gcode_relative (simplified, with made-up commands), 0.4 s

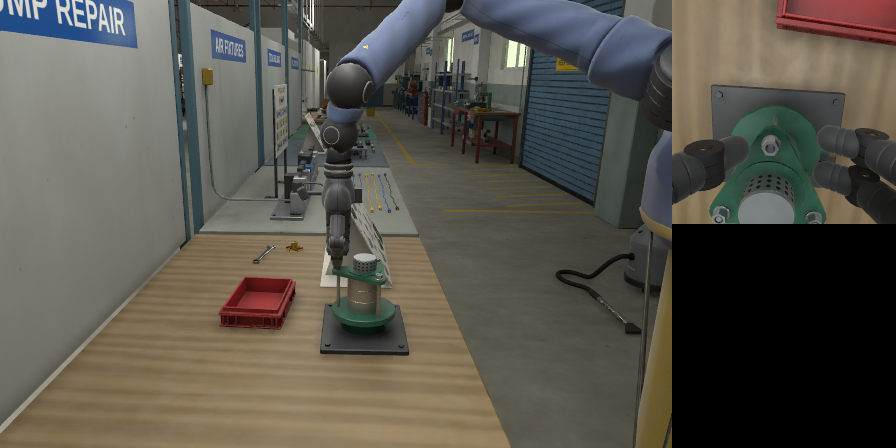R 192 -866 165, 1 0 -100, -95 -31 -1, 51, tips 0 -39 165, 15 34 163, -15 34 163. Base. Camera 1188 -518 540, -91 -32 -27, -33 94 1

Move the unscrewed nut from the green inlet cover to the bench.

G91 G1 X12.0 Y-0.1 Z-0.6 A0.0 B0.0 C0.0 S32.4
M100 (thumb) 0.0 5.8 0.0
M100 (index) 0.0 -8.4 0.2
M100 (middle) 0.0 -8.4 0.2
